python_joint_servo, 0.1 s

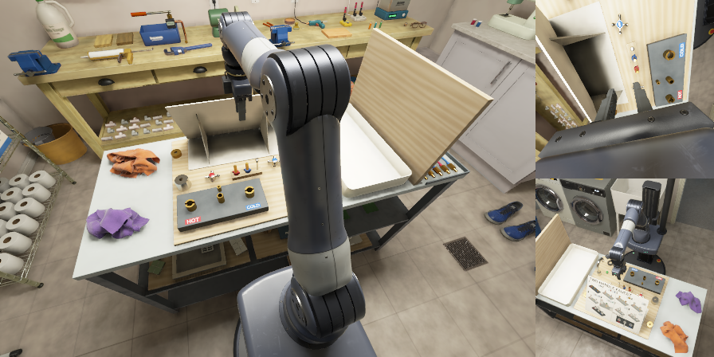R joints -3 36 54 3 87 93, 595 39 276, 4 5 -100, -100 1 -4, 32. Torso joints 523. Base. Head -17 52. Camera 13 131 682, 59 -18 -79, -30 -96 0
arm.servo_j([-0.054, 0.629, 0.947, 0.045, 1.522, 1.629])
arm.gripper.move(0.032)
torso.move(0.523)
base.move(0.000, 0.000, 0.000)
head.move(-0.300, 0.903)

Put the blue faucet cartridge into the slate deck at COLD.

arm.servo_j([-0.062, 0.632, 1.078, 0.034, 1.406, 1.546])
base.move(0.000, 0.000, 0.001)
